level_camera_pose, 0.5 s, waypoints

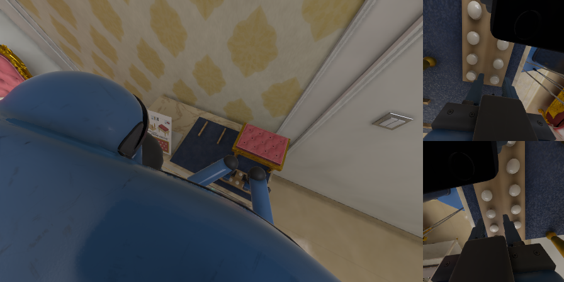R 187 871 183, -2 100 0, 44 0 90, 42. L 70 869 242, -1 100 1, -45 0 -89, 42. Base. Camera 941, -2 87 49, 100 3 0
R547718296498600500544500590042 L517717310499600501455500411042 B500500500

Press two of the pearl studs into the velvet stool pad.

R544717296500600500544500590042 L514717311500600500455500411042 B498500499
